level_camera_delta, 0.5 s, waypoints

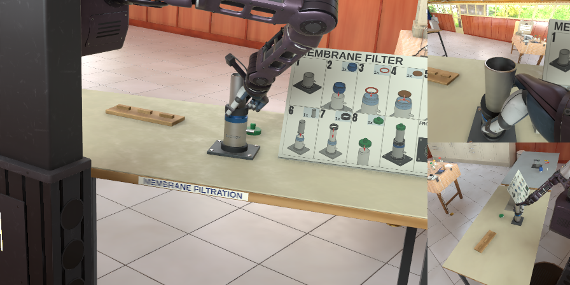R 82 428 1536, -49 82 30, 53 0 85, 67, tips 12 -1 105, 20 79 106, 5 79 106, -8 34 52, -18 33 47. Base. Camera 1342, 2 32 95, 100 -5 0

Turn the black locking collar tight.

R501498502500379500499t500500500i500500500m500500500r500500503l500500501 B500500500
